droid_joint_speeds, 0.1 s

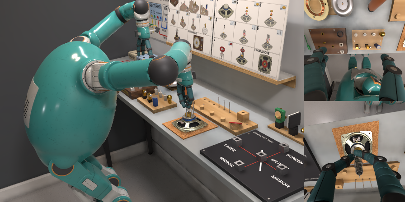R joints 101 99 -66 133 103 -86 -31, 379 -294 925, 2 -2 -100, 0 100 -2, 18, tips 0 -8 145, 12 6 145, -12 49 146. L joints 124 60 -60 121 -63 101 3, 361 90 1043, -1 0 -100, 0 -100 0, 126, tips 0 75 145, 12 -74 147, -12 -74 147. Torso joints 396. Base. Camera -201 -1517 1527, 31 87 -39, 92 -37 -10

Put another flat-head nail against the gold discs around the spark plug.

[0.00, 0.00, 0.00, 0.00, 0.00, 0.00, 0.00, 0.85, 0.000, -0.025, 0.008, 0.000, 0.018, 0.001, 0.000, 0.000, 0.000, 0.00, 0.00, 0.00, 0.00, 0.00, 0.00, 0.00, 0.00, 0.000, 0.000, 0.000, 0.000, 0.000, 0.000, 0.000, 0.000, 0.000, 0.000, 0.000, 0.000, 0.00]
